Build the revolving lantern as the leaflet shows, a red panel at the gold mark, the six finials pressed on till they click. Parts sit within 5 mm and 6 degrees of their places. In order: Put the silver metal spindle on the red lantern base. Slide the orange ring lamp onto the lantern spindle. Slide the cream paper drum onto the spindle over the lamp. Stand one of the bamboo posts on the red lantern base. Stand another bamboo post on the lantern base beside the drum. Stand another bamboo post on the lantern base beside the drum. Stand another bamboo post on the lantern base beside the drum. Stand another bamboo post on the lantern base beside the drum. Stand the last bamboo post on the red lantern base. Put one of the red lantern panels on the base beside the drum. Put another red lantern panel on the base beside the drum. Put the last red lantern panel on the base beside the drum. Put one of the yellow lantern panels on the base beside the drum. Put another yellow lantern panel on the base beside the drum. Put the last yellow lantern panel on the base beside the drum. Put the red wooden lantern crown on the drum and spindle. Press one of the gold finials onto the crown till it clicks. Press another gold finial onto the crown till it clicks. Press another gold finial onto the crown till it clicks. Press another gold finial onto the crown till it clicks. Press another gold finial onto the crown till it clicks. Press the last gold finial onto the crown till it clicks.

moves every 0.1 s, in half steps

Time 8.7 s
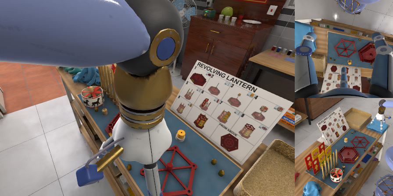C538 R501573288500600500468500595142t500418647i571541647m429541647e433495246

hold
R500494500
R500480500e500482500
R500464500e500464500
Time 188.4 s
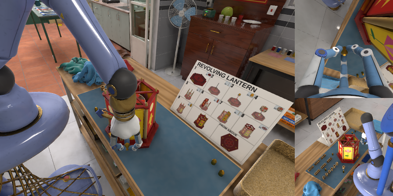C538 R488611329500600500581500559011t500488646i513507646m488507646e434494358

R494404527501502502500
R490406535
R487412544
R484416554
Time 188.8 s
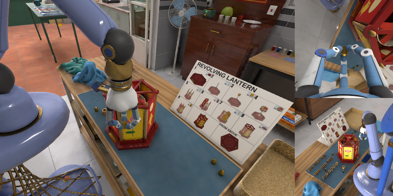C538 R486591336500600500581500558011t500488646i513507646m488507646e419486359

R477434564499500503500
R473456566
R474478557
R480496542
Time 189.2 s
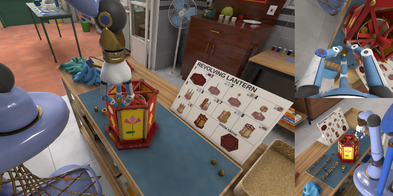C538 R480581349500600499581501558011t500488646i513507646m488507646e408481358

R491502524
R497502509
hold
hold
R499500498
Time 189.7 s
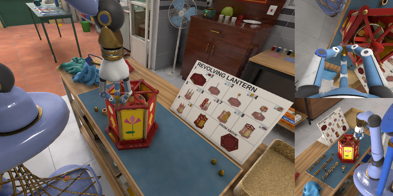C538 R479581352499600499581501558011t500488646i513507646m488507646e406481358

R501500496501498502500
R500502494501498504500i480488487m517490489
R501506496
R501510497
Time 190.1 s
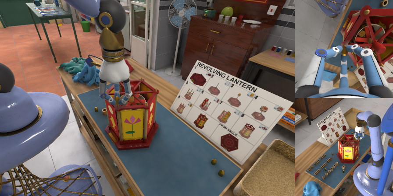C538 R479582351498600500581502559011t500488646i513507646m488507646e408482358

R500510500
R500510500
R500512500
R500512500
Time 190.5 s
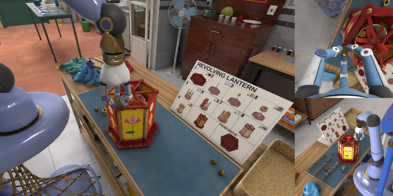C538 R479584351498600500581502559011t500488646i513507646m488507646e409482359

R500512500
R500510500
R500510500
R500512500
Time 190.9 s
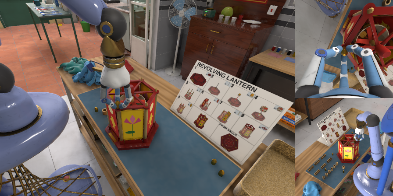C538 R479586351498600500581502559011t500488646i513507646m488507645e410482359

R500516500
R500518500
R500522500i480489487m517491490
R500500500i481490488m518490489
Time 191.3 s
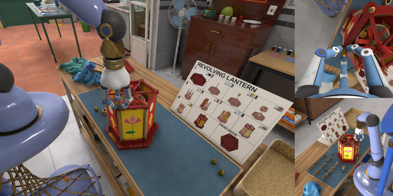C538 R479587351498600500581501559011t500488646i513507645m489506645e411482360

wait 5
Rt500508496i490494495m509495495
Rt500501500i499500500m501500500
Rt500499500i501500500m499500500
Rt500499500i501501500m499500500
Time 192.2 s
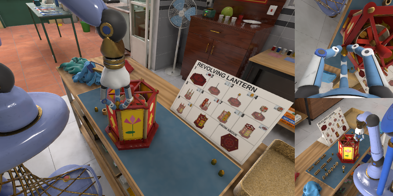C538 R479586351498600500581502559014t500486647i515508646m487507645e410482359

Rt500498500i501501500m498501500
Rt500498500i501501500
Rt500498499i501501499
hold
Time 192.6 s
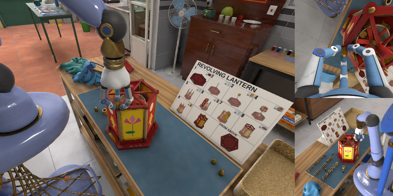C538 R479587351498600500581502559018t500484646i516509646m486508645e410482360

Rt500498500i501500500
Rt500498501i500500501m499501501
R500496500t500495501i503502501m496502501
R500488500
R500478500m497502501
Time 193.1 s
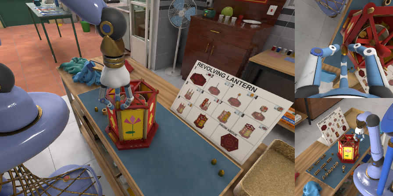C538 R479585351498600500581502559026t500478647i519510646m482510646e410482359

R500466500
R501458508m499501500
R501456523500498500500
R505464549500496500500
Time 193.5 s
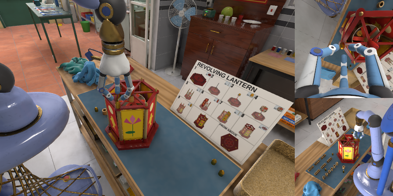C538 R479576354498600500580501560028t500478647i519511646m481511646e406481357

R509482579500494500500
R512496597500494500500
R512506603500494500500
R510512604
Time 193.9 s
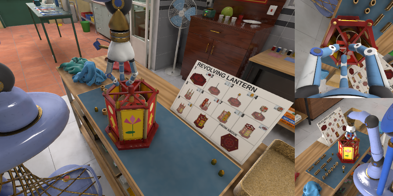C538 R481576375498600499578502563028t500478647i519511646m481511646e407482362

R510516604502496499500
R512522603502494499500
R513528599502494499500
R517536598502496499500
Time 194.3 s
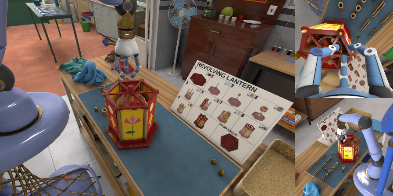C538 R484581397498600499575502566028t500478647i519511646m481511646e412486372

R519544593501496497500
R527558577501496497500
R534572560
R540584546
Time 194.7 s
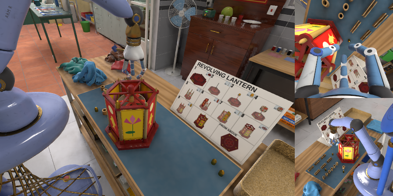C538 R490595412498600499574502567028t500478647i519511646m481511646e421494384

R543588535e549556547
R544592526501498497500
R543594517
R540594508
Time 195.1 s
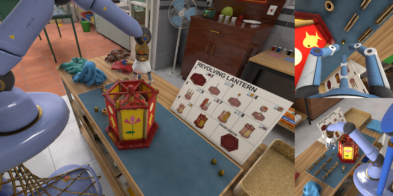C538 R498614418498600499573502568028t500478647i519511646m481511646e432507393

R536594495
R527580485
R517560480501502497500
R510534484
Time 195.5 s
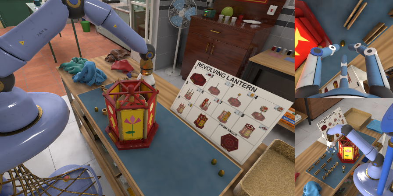C538 R503630416499600499574501567028t500478647i519511646m481511646e441517396

R505514490
hold
hold
R500500500
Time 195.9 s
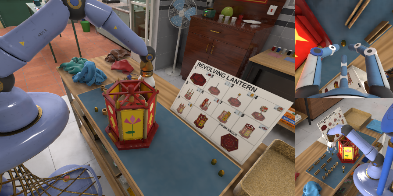C538 R503630415500600499574501567028t500478647i519511646m481511646e441518395

R500510500
R499528498502500499500
R499540498
R499546498
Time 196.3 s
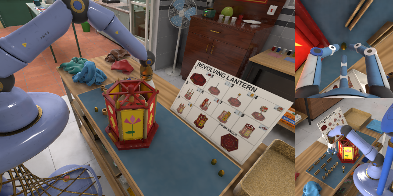C538 R503637415500600500574500567028t500478647i519511646m481511646e443521396

R500540500t500506500i496498500m504498500
R500530500
R500516500t500506500i496498500m504498500
Rt500506500i496498500m504497500
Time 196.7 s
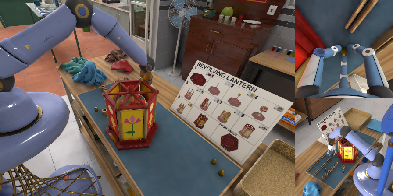C538 R503642415500600500574500567018t500484647i515509646m485509646e445525397

Rt500505500i496498500m504497500
Rt500506500i496498500m504497500
Rt500504498i497498498m504498498
Rt500509495i489494494m511493493
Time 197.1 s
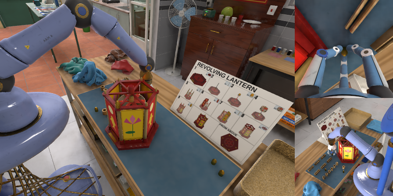C538 R503642415500600500574500567014t500487647i513508647m486508647e445525397

Rt500515491i482490489m519489488
Rt500516490i481489487m520487486
Rt500515491
R500494500i482490489
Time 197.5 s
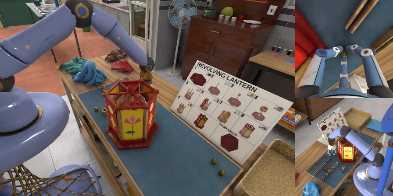C538 R503642415500600500574500567011t500489646i512507645m487508646e445525397

R500486500m520488487
R500474500t500515492
R499462498
R501446502
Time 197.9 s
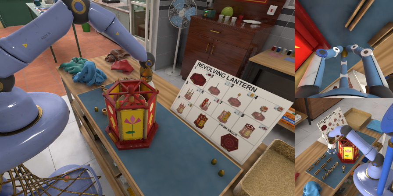C538 R503636415500600500574500567011t500489646i512507645m487508646e444521396

R501428508
R497416511
R494408506e465456495
R489404499
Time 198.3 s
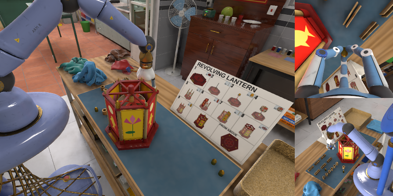C538 R502617416500600500574499567011t500489646i512507645m487508646e438513394

R487404494
R485404486
R485404480
R486406475
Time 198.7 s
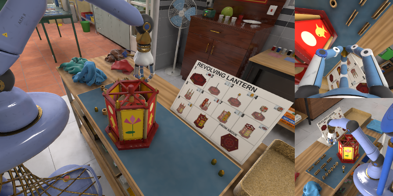C538 R499597413500600501574499567011t500489646i512507645m487508646e430502389

R487410466
R490422457
R495440445
R501464445
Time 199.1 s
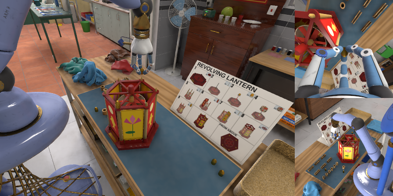C538 R498582403500600501574499567011t500489646i512507645m487508646e424494381

R504486453498498501500
R502498468i482492489m521487486
R501500485
hold
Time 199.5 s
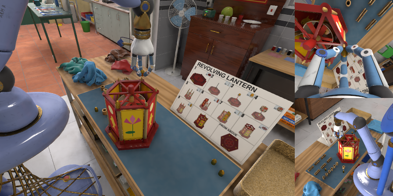C538 R498581398500600500573500568011t500489646i512507645m487508646e423492378

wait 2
R500500500
hold
R497502499499500498500
R495502497499500496500
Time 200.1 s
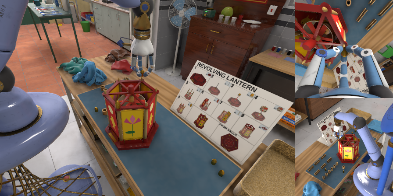C538 R498581398501600499573500568011t500489646i512507645m487508646e423492378

R495506497
R497508499
R500510500
R500512500
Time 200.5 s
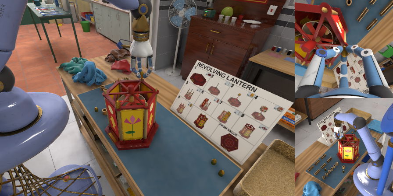C538 R498583398502600499573499568011t500489646i512507645m487508646e422492378

R500512500
R500512500
R500512500
R500510500
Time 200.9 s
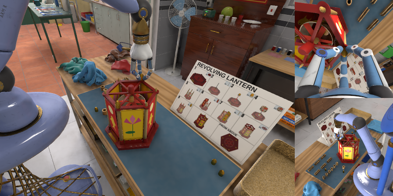C538 R498586398502600499573499568011t500489646i512507645m487508646e423493378

R500510500
R500512500t499514493i482491490m521488486
R500514500
R500516500500500500500
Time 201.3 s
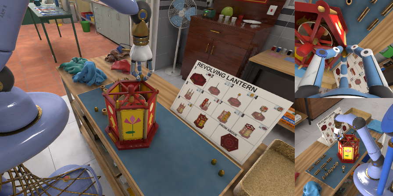C538 R498587398502600499573499568011t500489646i512507645m487508646e424493379

R500520500
R502500499t500515492i482489489m520488488
R500500500
hold
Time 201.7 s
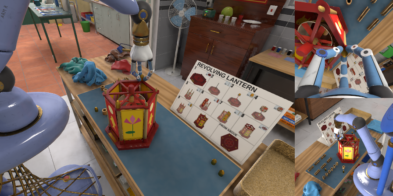C538 R498587398502600499573499568011t500489646i512507645m487508646e423493379

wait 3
R500500500
Rt500512494i486492492m515491491
R500500500t500504498i495497497m506497497
Rt500499500i501500500m499500500
Rt500499500i501501500m499500500
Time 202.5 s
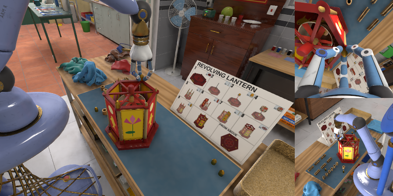C538 R498587398502600499573499568014t500487646i513508646m485509647e423493378

Rt500498500i501501500m499501500
Rt500498500i502501500m499501500
Rm498501500
hold
R500498500t500496500i502501500
R500492500t500493500i503502500m497501500
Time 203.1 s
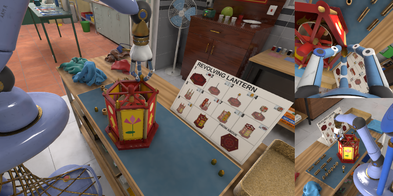C538 R498586398502600499573499568021t500483646i516509646m483510647e423493378

R500484500i503502501m498501500
R500472500i503501501
R498462501
R487462504500494500500
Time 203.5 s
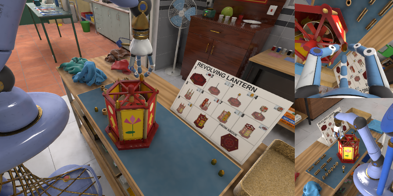C538 R497580398502600499573499568027t500478646i519510647m481511647e422491377

R473470513500488500500
R448492527498486501500
R426516539498484501500
R417534542499482503500
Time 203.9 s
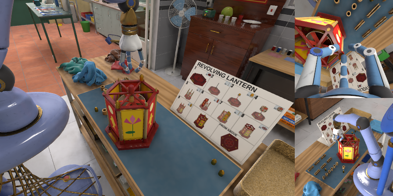C538 R485580404502600499565499576028t500478646i519510647m481511647e415487375

R416544538501482502500
R420556526501482502500
R421568515501480502500
R428574504501480502500
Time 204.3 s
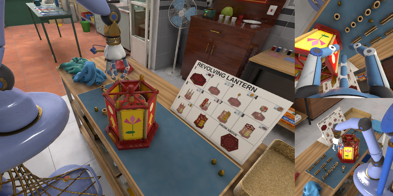C538 R468593409502600499553500585028t500478646i519510647m481511647e408485374

R432578499501480502500
R434578496501480502500
R435580494501480502500
R437580493501480502500
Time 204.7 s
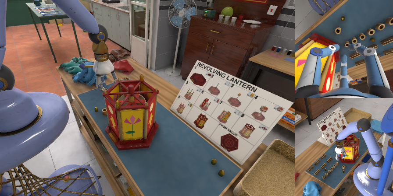C538 R454610407501600500540500591028t500478646i519510647m481511647e408486377

R436580491501478502500
R437578493501480502500
R441574494501482502500
R454558494500484500500
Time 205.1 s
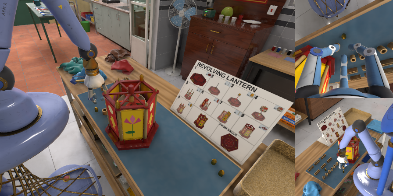C538 R441627406500600499527501596028t500478646i519510647m481511647e412490383

R467538496500490500500
R482518497
hold
hold
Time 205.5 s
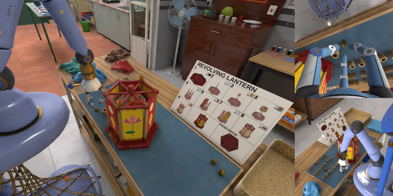C538 R437631405500600499524501597028t500478646i519510647m481511647e414492386

hold
R502516499502498499500
R501534497
R499544498
